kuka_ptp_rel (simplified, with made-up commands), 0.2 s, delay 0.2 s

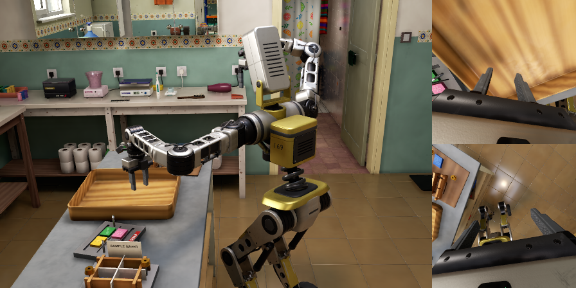R joints 155 38 -121 96 -41 101 -131, 356 -190 364, 0 0 -100, 0 -100 0, 110. L joints 91 106 -87 111 -89 94 11, 274 508 94, -1 1 -100, 10 -100 -1, 48. Torso joints 308. Base. Camera -1089 1286 831, 71 -61 -35, -66 -75 -3

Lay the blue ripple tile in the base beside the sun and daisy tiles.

L: PTP_REL {A1 -0.86, A2 -7.36, A3 0.83, A4 0.56, A5 -0.21, A6 -0.38, A7 2.61}
